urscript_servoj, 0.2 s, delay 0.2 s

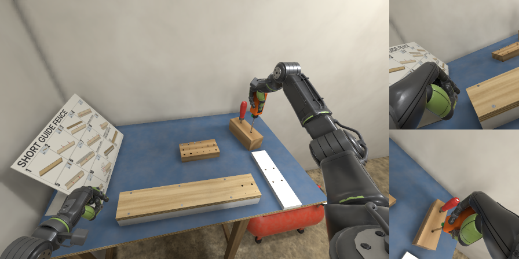R joints 58 54 -23 55 53 -70 -9, 590 -584 1027, 2 -5 -100, 99 -16 3, 18, tips 1 27 123, 20 44 118, 5 77 127, -11 80 121, -30 65 110. L joints 14 30 -30 110 31 -38 23, 507 73 908, 30 -47 -83, -85 26 -46, 0, tips 21 -44 80, 17 -48 124, 6 -44 75, -10 -40 66, -22 -38 59. Torso joints 468. Base. Camera 100 -42 1448, 69 -35 -63, -45 -89 0
servoj([1.0112, 0.9441, -0.3960, 0.9566, 0.9238, -1.2224, -0.1579]) # right
rq_move(206) # right
set_thumb([0.001, 0.027, 0.123]) # right
set_index([0.020, 0.044, 0.118]) # right
set_middle([0.005, 0.077, 0.127]) # right
set_ring([-0.011, 0.080, 0.121]) # right
set_little([-0.030, 0.065, 0.110]) # right
servoj([0.2499, 0.5197, -0.5264, 1.9163, 0.5461, -0.6578, 0.4015]) # left
rq_move(255) # left
set_thumb([0.021, -0.044, 0.080]) # left
set_index([0.017, -0.048, 0.124]) # left
set_middle([0.006, -0.044, 0.075]) # left
set_ring([-0.010, -0.040, 0.066]) # left
set_little([-0.022, -0.038, 0.059]) # left
set_torso([0.468])
set_base([0.000, 0.000, 0.0000])

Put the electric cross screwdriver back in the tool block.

servoj([0.9860, 0.9421, -0.3917, 0.9591, 0.9250, -1.2018, -0.1564]) # right
rq_move(245) # right
set_thumb([0.010, 0.072, 0.101]) # right
set_index([0.020, 0.041, 0.116]) # right
set_middle([0.005, 0.050, 0.118]) # right
set_ring([-0.011, 0.072, 0.120]) # right
set_little([-0.023, 0.062, 0.109]) # right
set_thumb([0.022, -0.044, 0.080]) # left
set_index([0.017, -0.047, 0.125]) # left
set_middle([0.006, -0.043, 0.075]) # left
set_ring([-0.010, -0.040, 0.067]) # left
set_little([-0.022, -0.038, 0.060]) # left
set_base([0.000, 0.000, -0.0005])
